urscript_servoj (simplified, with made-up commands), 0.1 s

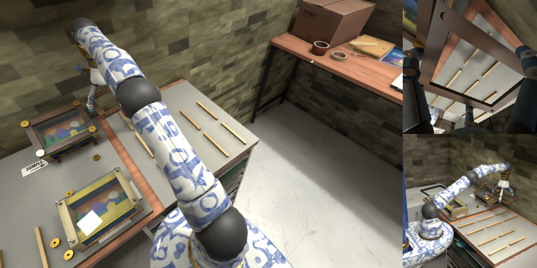R joints 1 54 0 36 1 90 82, 678 -5 161, 1 1 -100, 12 -99 -1, 142, tips 0 -90 141, 81 45 140, -81 45 140. Torso joints 544. Base. Camera 1 103 664, 50 -40 -77, -63 -78 0
servoj([0.0113, 0.9343, -0.0022, 0.6298, 0.0108, 1.5716, 1.4333])
rq_move(0)
set_thumb([0.000, -0.090, 0.141])
set_index([0.081, 0.045, 0.140])
set_middle([-0.081, 0.045, 0.140])
set_torso([0.544])
set_base([0.000, 0.000, 0.0000])

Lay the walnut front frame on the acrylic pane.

servoj([-0.0392, 0.7452, -0.0090, 0.9257, 0.0086, 1.4709, 1.4950])
set_thumb([0.000, -0.088, 0.141])
set_index([0.072, 0.042, 0.143])
set_middle([-0.072, 0.042, 0.143])
